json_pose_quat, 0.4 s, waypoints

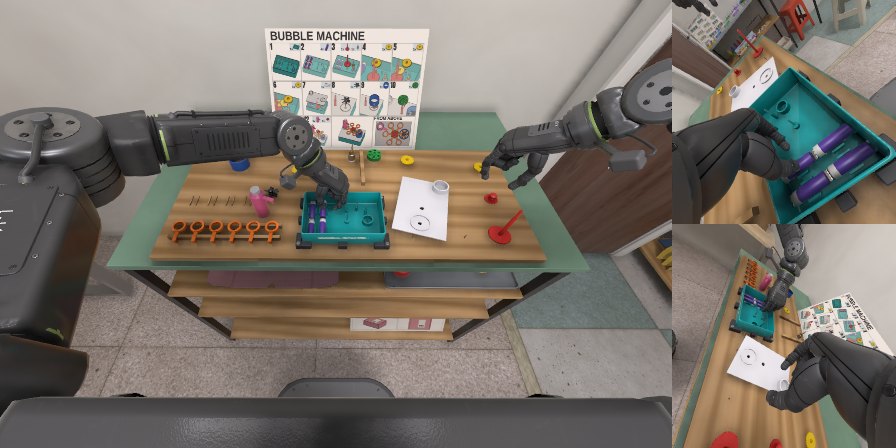R 460 -291 188, 0 0 -100, 51 86 0, 20, tips 12 17 104, 12 62 105, 6 37 62, -8 34 56, -18 33 50. L 513 14 50, 0 15 -99, 0 99 15, 7, tips 13 -25 105, 13 -53 105, 5 -37 62, -8 -33 54, -18 -33 48. Base. Head 0 54. Camera 126 -1 522, 58 0 -82, 0 -100 0
{"right": {"position": [0.460, -0.291, 0.188], "rotation": [0.001, 0.266, 0.964, 0.001], "gripper": 0.020, "thumb": [0.012, 0.017, 0.104], "index": [0.012, 0.062, 0.105], "middle": [0.006, 0.037, 0.062], "ring": [-0.008, 0.034, 0.056], "little": [-0.018, 0.033, 0.050]}, "left": {"position": [0.513, 0.014, 0.050], "rotation": [0.000, 0.001, 0.997, 0.075], "gripper": 0.007, "thumb": [0.013, -0.025, 0.105], "index": [0.013, -0.053, 0.105], "middle": [0.005, -0.037, 0.062], "ring": [-0.008, -0.033, 0.054], "little": [-0.018, -0.033, 0.048]}, "base": [0.000, 0.000, 0.000], "head": [0.002, 0.951]}

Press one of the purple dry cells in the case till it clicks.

{"right": {"thumb": [0.012, 0.016, 0.104], "middle": [0.006, 0.037, 0.063], "ring": [-0.009, 0.034, 0.056]}, "left": {"position": [0.513, 0.014, 0.039], "rotation": [0.000, 0.000, 0.998, 0.069], "ring": [-0.008, -0.034, 0.055], "little": [-0.017, -0.033, 0.050]}, "base": [0.000, 0.000, 0.001]}
